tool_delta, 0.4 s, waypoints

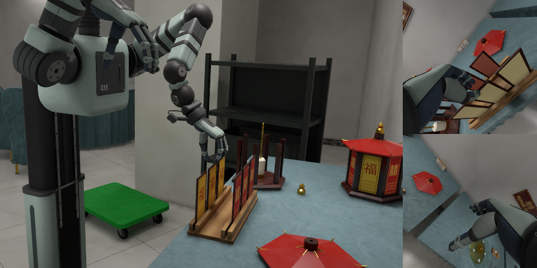R -126 28 646, 0 100 0, 93 0 -37, 81, tips 13 -10 103, 18 89 104, 3 90 105, -11 90 102. L 42 302 1014, 3 100 -2, -94 3 34, 16, tips 13 -27 104, 17 -55 105, 3 -55 105, -10 -56 102. Base. Camera 487, 1 22 97, 100 -4 0

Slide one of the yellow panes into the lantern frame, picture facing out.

R499500500 L501500500501499500504t500504501i501500500m501500500r500500500 B500500500
